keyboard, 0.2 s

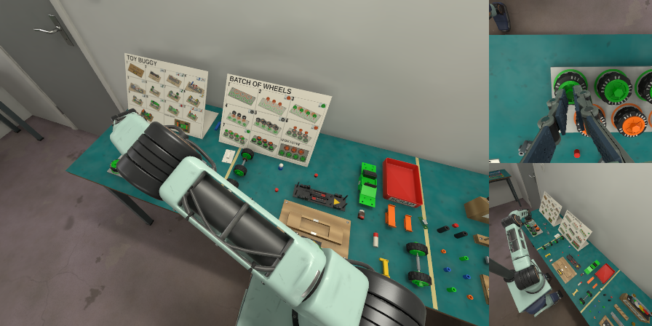R -324 699 423, -1 100 0, -100 -1 9, 12. Base. Camera 766, 0 82 57, 100 0 0

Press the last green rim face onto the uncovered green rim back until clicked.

> f6 x5
